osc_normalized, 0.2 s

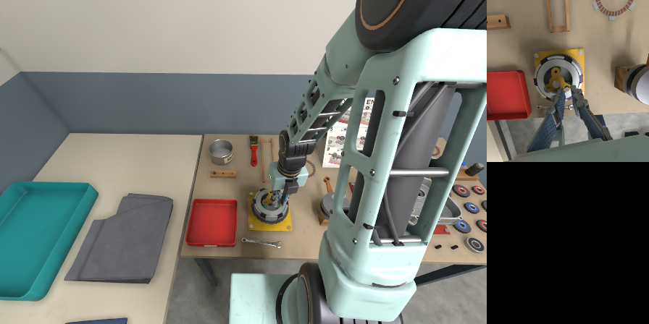R 349 22 120, 0 1 -100, 19 -98 0, 16. Base. Camera -4 137 753, 63 1 -77, 2 -100 0

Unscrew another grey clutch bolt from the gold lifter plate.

[0.000, 0.008, 0.000, 0.001, 0.000, -0.214, 0.78, 0.000, 0.000, 0.000]
